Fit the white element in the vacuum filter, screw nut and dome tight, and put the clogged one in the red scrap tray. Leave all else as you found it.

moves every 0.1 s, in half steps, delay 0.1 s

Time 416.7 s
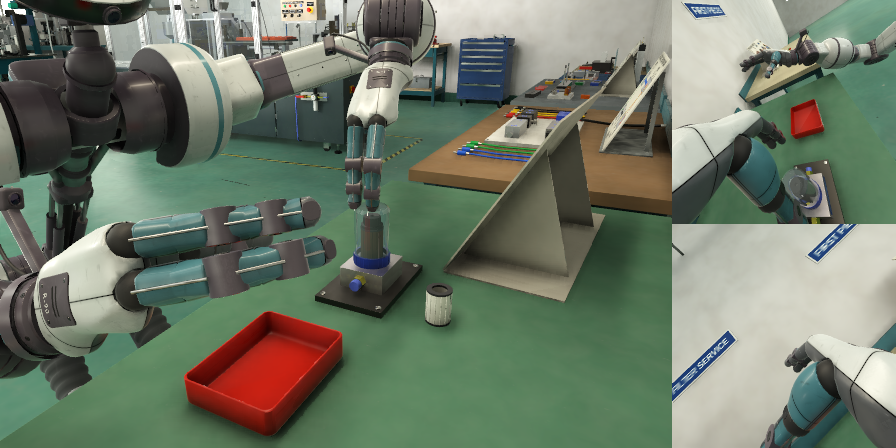C522 R489534334592495539534460415119t521487652i530630654m506630655e335610340 L514553428500600500520500598111t522509653i534379655m509375654e530511566

L508550507500556500500t500490500i500510500m500510500
L507548505500552502500t500490500i500510500m500511500
L505538503500542502500t500490500i500510500m500511500
L503524503500530500500t500489500i500510500m500511500
L502512502500516500500t500489500i500510500m500510500
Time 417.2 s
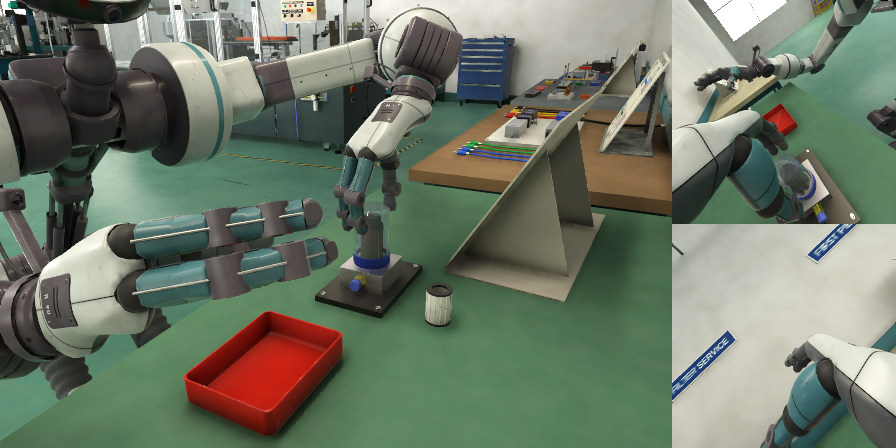C522 R490534334592495539534460415119t521487652i530630654m506630655e335610340 L516565430500600500559500581078t522492653i534395655m509392654e534515561

Lt500489500i500511500m500510500
Lt500490500i500511500m500511500
Lt500491500i500505500m500511500
Lt500491500i500499500m500505500
Lt500503500m500505500
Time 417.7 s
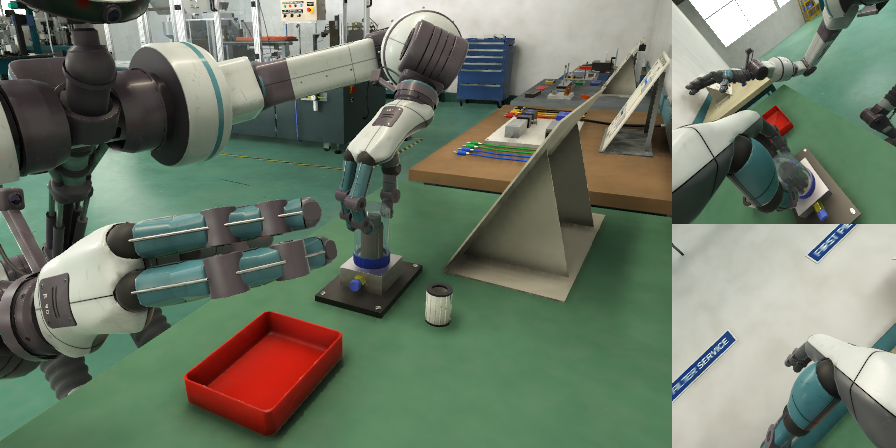C522 R489534334592495539534460415119t521487652i530630654m506630655e335610340 L516566430500600500562500578049t521478653i534407655m509409655e534515560

Lt500495499i499506499m500503499
Lt501481496i499514498m500510497
Lt503467491i498519496m499516494
Lt503465490i498519496m499517494
Lt503464490i498521495m499519494
hold
L500500500500498500500t503466491i498520496m500518495
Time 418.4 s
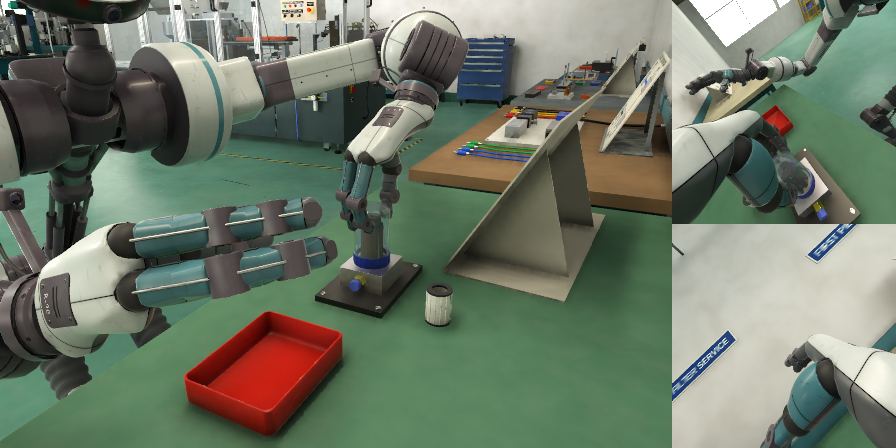C522 R489534334592495539534460415119t521487652i530630654m506630655e335610340 L516566430500600500562500578045t521475653i534409655m508411654e534515560

L500500500500490500500t503468492i498519496m500516495
L500500500500480500500t503470492i498517496m500515495
L500500500500456500500t503473494i498516497m499514496
L500500500500432500500t505475495i498514497m499513496
L500500500500420498500t507476495i498513497e479510544
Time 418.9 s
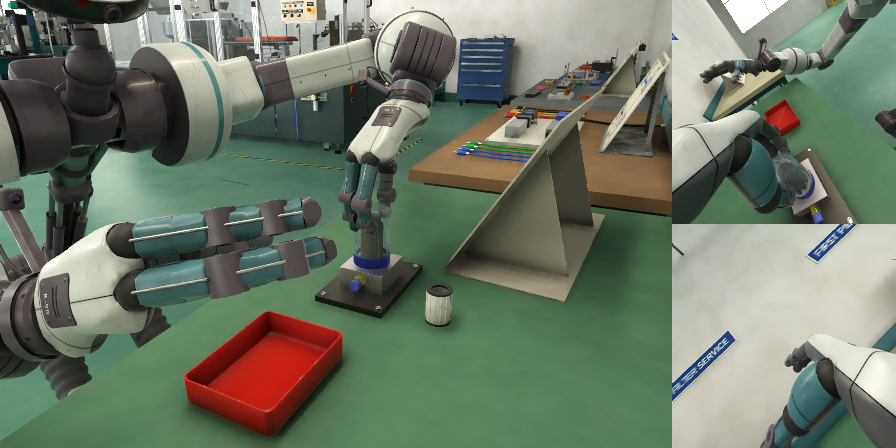C522 R489534334592495539534460415119t521487652i530630654m506630655e335610340 L515566430500600500544500590045t518476653i534410655m509411655e533515563

L500500500500420498500t507477496i498512498m499512497
L500502500500420500500t507477496
L500502500500420500500t506475495
L498502500500420498500t504475495m500510497
L498502500502420498500e512476471
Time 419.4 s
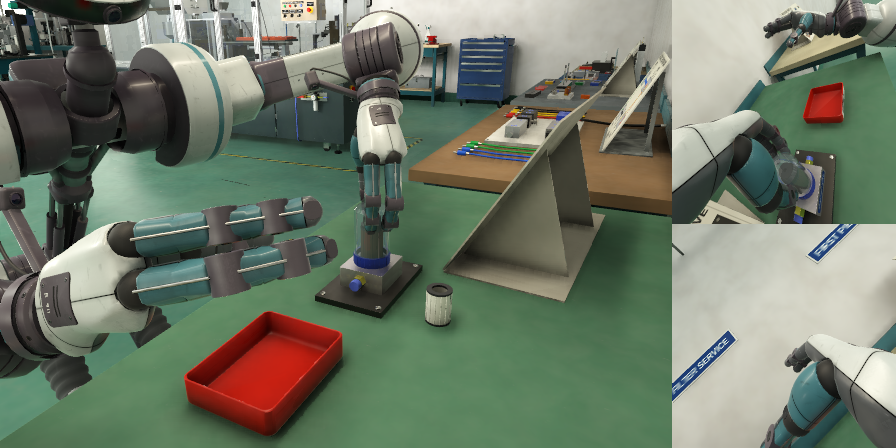C522 R490534334592495539534460415119t521487652i530630654m506630655e335610340 L516565430499600500475500597045t521477653i534410655m508412654e529515569

L498502498502418498500
L498504498502416500500
L498504498502410500500
L497504497504404499500e528424383
L497504497503400497500
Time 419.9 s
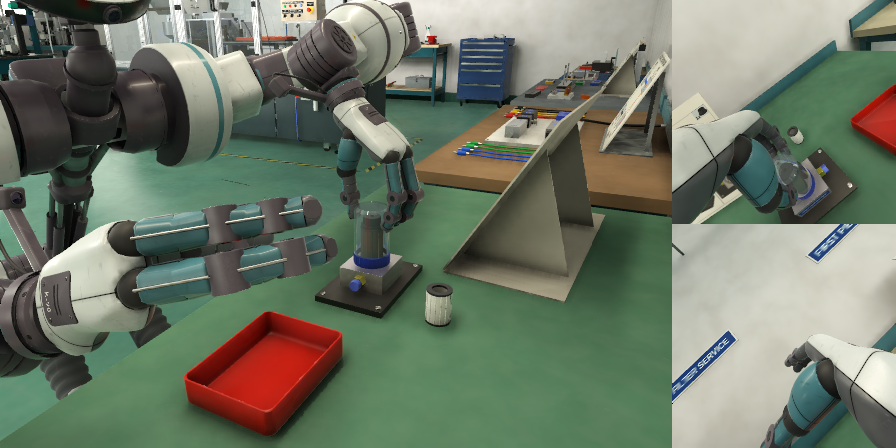C522 R490534334592495539534460415119t521487652i530630654m506630655e335610340 L516565430499600499416500554045t520477653i534410655m508412654e533505557

L499504496504398499500
L499504494506398499500e504416356
L499504494506396499500e490414359
L501504494506396499500t506476495
L501504494504396501500e474430391
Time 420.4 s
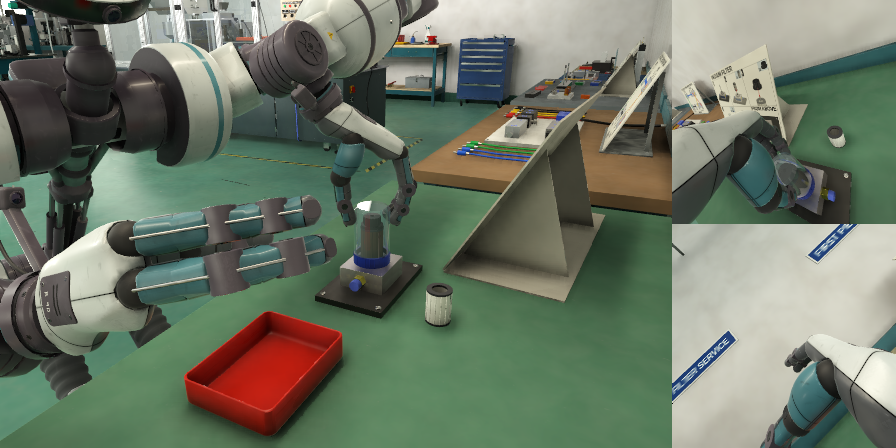C522 R489534334592495539534460415119t521487652i530630654m506630655e335610340 L515565430500600498405500468045t519477653i534410655m508412654e535485525

L503504493504414501500t508475495
L503504493504438501500
L503504493502466502500t508474495m500511497
hold
hold
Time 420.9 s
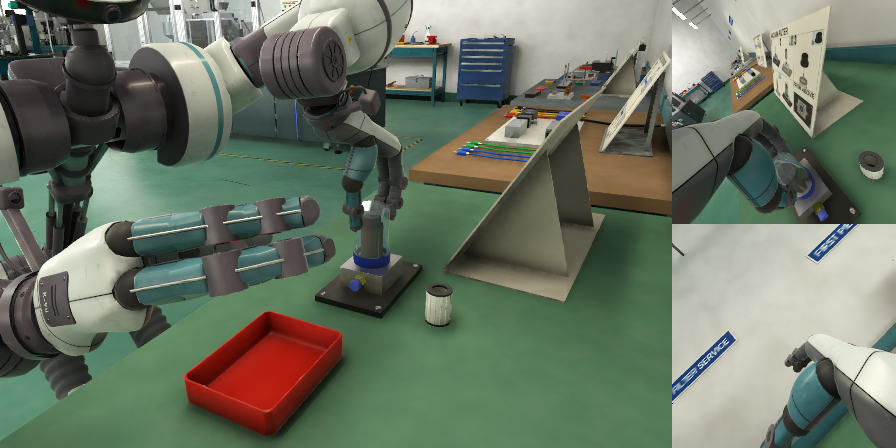C522 R489534334592495539534460415119t521487652i530630654m506630655e335610340 L515565430500600500438500422045t519477653i534410655m508412655e531475509

hold
L503504497t505483497i499509498m500507498
L502504500500504500500t501496500i500502500m500502500
Lt500501500i500499500m500499500
L502504498500508502500
L502504498500530502500t501500500i500499500m500499500
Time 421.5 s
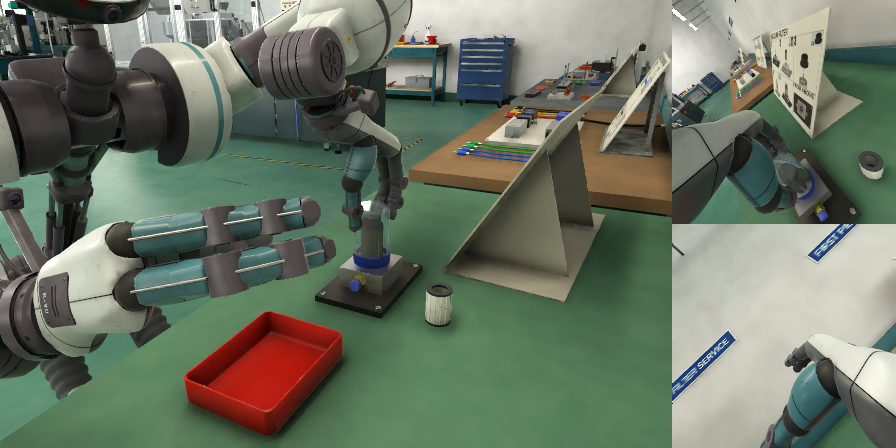C522 R489534334592495539534460415119t521487652i530630654m506630655e335610340 L515565430501600500436500423049t519479653i534408655m508410655e531475509

L502504500500558502500t500501500i500499500m500499500e507514540
L500502500498586500500t500503500i500497500m500497500
L500502502498602500500t501506500i500493500m501491500e511534596
L498498502498610500500m501490499
L498498502498612500500t502502500i500497500m501495500
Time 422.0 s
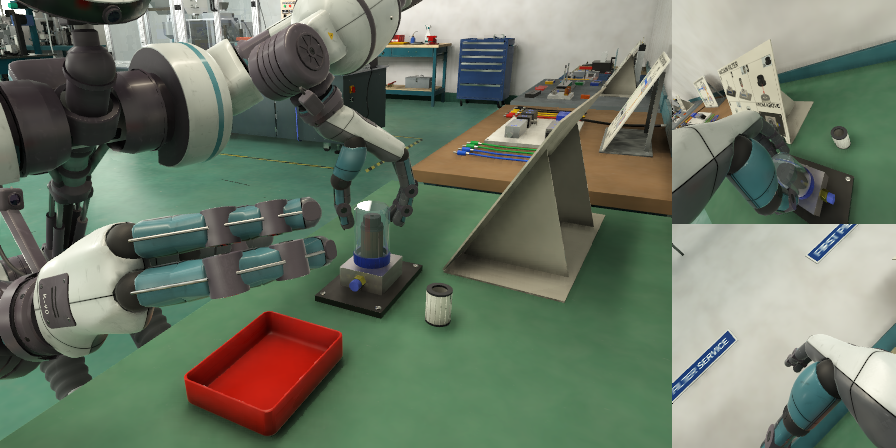C522 R489534334592495539534460415119t521487652i530630654m506630655e335610340 L515566430500600501403500477060t520483653i534403655m508403655e533478521

L498498500496608501500t501499500m501500500e499576646
L500500500496604501500m500502500
L502500502496598501500
L502498502494592501500e470558617
L500500502495586503500
